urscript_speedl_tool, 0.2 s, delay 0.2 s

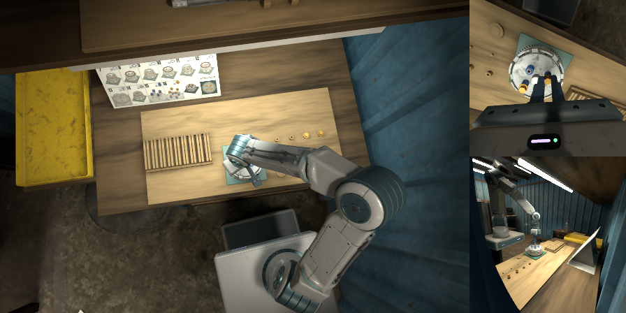R 21 1008 167, 0 100 0, -82 0 -58, 12. Base. Camera 1128, 0 98 19, 100 0 0

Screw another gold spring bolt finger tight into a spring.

speedl(in_tool([0.000, 0.000, 0.000, 0.01, 0.00, 1.73]), a=5)
rq_move(234)
set_base([0.000, 0.000, 0.00])
